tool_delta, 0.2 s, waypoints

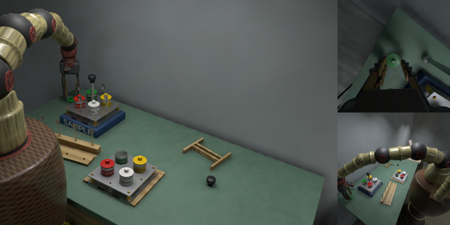R -442 849 1608, 0 100 0, 99 0 12, 45. Base. Camera 896, 4 50 87, 100 -8 0

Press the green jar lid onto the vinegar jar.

R501500511500500500500 B500500500
